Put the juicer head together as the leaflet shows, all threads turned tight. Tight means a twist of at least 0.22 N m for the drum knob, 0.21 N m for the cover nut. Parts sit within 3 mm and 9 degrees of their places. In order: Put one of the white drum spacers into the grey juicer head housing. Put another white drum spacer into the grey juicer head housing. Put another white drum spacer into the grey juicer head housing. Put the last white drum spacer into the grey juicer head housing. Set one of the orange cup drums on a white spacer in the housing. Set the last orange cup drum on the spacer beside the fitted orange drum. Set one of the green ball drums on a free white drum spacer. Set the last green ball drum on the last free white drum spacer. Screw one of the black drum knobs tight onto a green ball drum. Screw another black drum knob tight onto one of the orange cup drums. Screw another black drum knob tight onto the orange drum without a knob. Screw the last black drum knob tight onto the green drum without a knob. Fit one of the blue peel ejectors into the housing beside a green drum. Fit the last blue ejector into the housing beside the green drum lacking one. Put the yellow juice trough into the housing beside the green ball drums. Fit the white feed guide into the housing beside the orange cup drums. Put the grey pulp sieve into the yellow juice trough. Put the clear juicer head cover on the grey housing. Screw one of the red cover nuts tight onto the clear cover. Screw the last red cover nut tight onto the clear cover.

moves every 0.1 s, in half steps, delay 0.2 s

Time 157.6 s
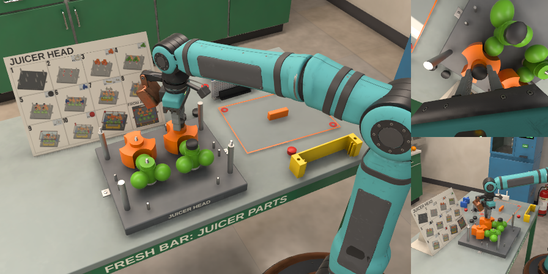C543 R482693471500600500469500405032

R506498498500630500500
R504498498500632500500
R505498499500632500500
R505498498500632500500
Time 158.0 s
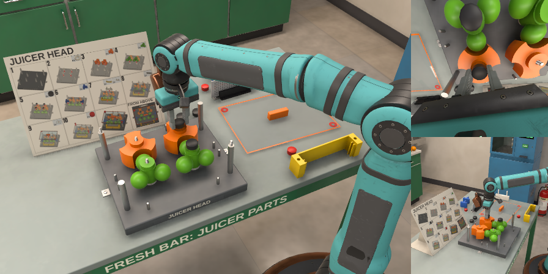C543 R482693472500600500410500457032

R504498499500630500500
R506498498500630500500
R506498498500632500500
R504498498500632500500
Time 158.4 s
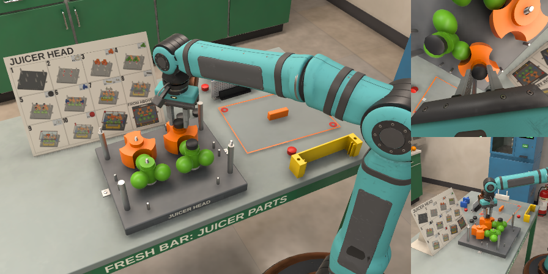C543 R482693472500600501407500536032

R504498499500632500500
R504498498502630501500
R505498498502630501500
R504498499502618501500
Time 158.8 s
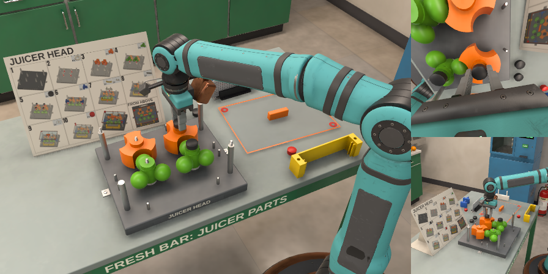C543 R482693471501600500463500593032

R504498498500578500500
hold
hold
hold
